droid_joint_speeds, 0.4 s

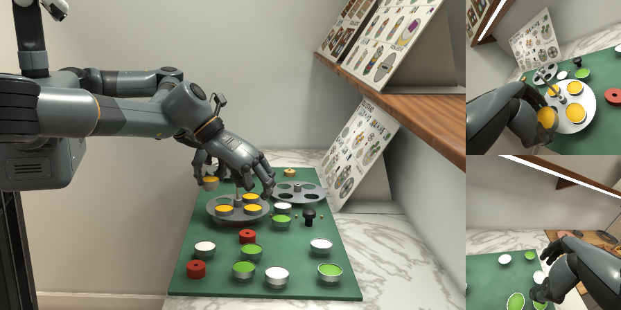R joints 82 105 -84 143 55 -72 123, 524 -291 215, 27 22 -94, 64 -77 0, 56, tips 17 10 124, 27 83 125, 6 83 125, -13 40 66. L joints 83 37 -81 126 57 -109 132, 464 -20 136, 1 0 -100, -87 -49 -1, 43, tips 16 -16 123, 26 -76 124, 6 -76 124, -13 -42 57. Torso joints 652. Base. Camera 344 -1139 561, 15 94 -31, 99 -16 0

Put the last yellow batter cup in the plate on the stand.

[0.02, 0.01, -0.02, 0.01, 0.00, 0.00, 0.00, 0.42, 0.000, 0.000, 0.000, 0.000, 0.000, 0.000, 0.000, 0.000, 0.000, 0.000, 0.000, 0.000, 0.10, 0.06, -0.32, -0.27, 0.08, 0.24, 0.26, 0.70, 0.000, 0.000, 0.000, 0.000, 0.000, 0.000, 0.000, 0.000, 0.000, 0.000, 0.000, 0.000, -0.001, 0.000, 0.000, 0.000]
